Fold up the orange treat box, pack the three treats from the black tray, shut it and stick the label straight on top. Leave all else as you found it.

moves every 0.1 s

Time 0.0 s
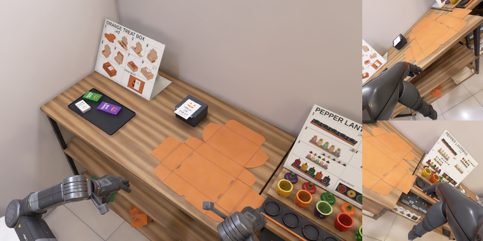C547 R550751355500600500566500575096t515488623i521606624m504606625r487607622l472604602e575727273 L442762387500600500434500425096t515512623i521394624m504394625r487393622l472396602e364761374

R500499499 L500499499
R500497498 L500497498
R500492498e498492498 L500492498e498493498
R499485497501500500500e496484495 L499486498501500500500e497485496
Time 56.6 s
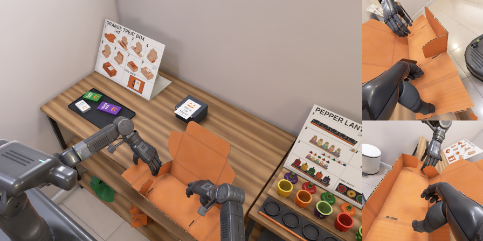C547 R516779393483599502442488580062t515509624i521585625m504586626r487585621l473584611e533739298 L462789440496600502414496551078t515499625i521406626m504405625r488405621l473408608e386742406

R524486481501512515500m500496500l499502499 L498517499t500494500i500502500m500502500
R526490482502512515500t500506500i500496500l499501498 L497518500t500505499i500498500m499499501
R528494483502512515500t501519498i500489499m500493499r500499500l499502498
R530498483502512515500t500503500i500498500m500499500l499502498 L498517499
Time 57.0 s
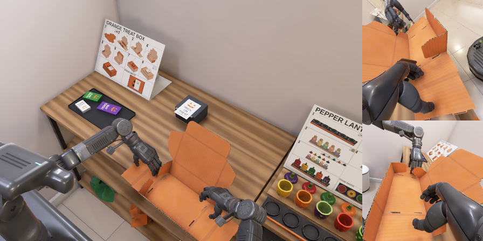C547 R526773385463592509461475589048t515516624i521578625m504581625r487583621l473583610e535740287 L463790440500600501414500552076t515498625i521408625m505407624r488405621l473408608e386742406

R531500483502512515500t500495500i500503500l500501499 Lt500504500i499497500
R530502484501512515500 Lt500501500
R531503485501512515500 Lm499498502
R531506492502512515500 Li499496500
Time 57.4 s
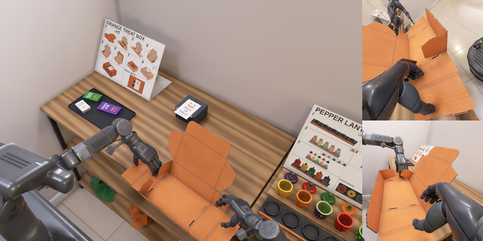C547 R539773378446581520485467593054t515512624i521581625m504581625r487583621l473584609e534741280 L463790440501600501414500552078t515501624i521408625m504407625r488405621l473408608e386742406

R530509501502512515500
R523512512501511515500 Li499495500m499497502
R518513521501511514500
R513513526502512514500 Li499494499
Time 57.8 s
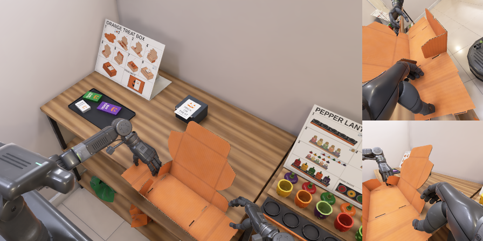C547 R548777381433567533508463593055t515512624i521581625m504582625r487583621l473584609e532743287 L463790440501600501415501552078t515500624i521408626m504407625r488405621l473408608e386742406

R509513526502512514500 Lm499497502
R496512525501508509500 Li499494499m498496502
R484510524 Lm498496502
R477509523 Li501502500
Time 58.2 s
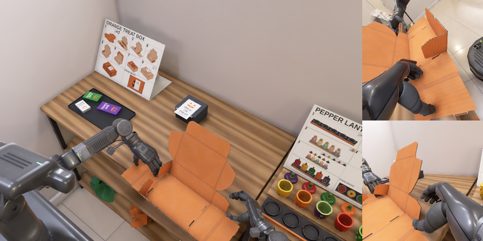C547 R547781392429557542524463590055t515512624i521581625m504582625r487583621l473584609e528745296 L463790440501600501415500552082t515502624i520402625m505408624r488405621l473408608e386742406

R475509523 Li501504500m498494503
R475509523 Lt500498500m498493503
R476508520e491504508
R480505507e494506494 Lt500497501i500503501
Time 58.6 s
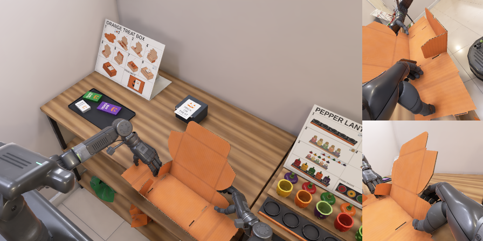C547 R536785401429557542524463590055t515512624i521581625m504582625r487583621l473584609e523747300 L463790440501600501414500552081t515502624i521404625m505408624r488405621l473408608e386742406

R484502492 Lm497492504
R486501484 Li500504501
R486500484 Lm497491503
R492505491503499499500
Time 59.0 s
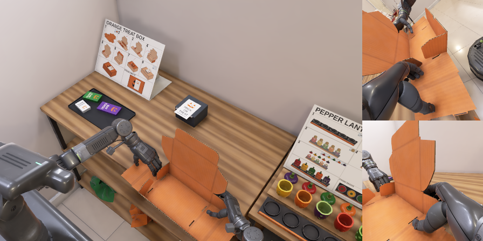C547 R529785395430557542524463590056t515512624i521584625m504582625r487583621l473584609e520751290 L463790440501600501415500552078t515500625i521406626m504408625r488405621l473408608e386742406

R499511498506499499500 Lm497490503
R502513502508500499500i500498501 Lt500499500
R501513502507500498500i500497501 Lm497490502
R500512501504500498500t494499500 Lm497489502
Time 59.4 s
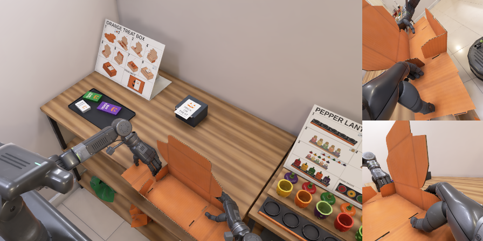C547 R529788394431554548523454586053t523515624i521583626m504582625r487583621l473584609e517753292 L463790440501600502414500552077t515499625i521407626m504407625r488405621l473408608e386742406

Rt490497501 L498517500t500500499
Rt488494501i500496500 Lm497489502
Rt486493501 Lt501501499i500501500
Rt484492500i501496499 L497515500501499505500t500503500i500498500m497486502r500499500l499496498
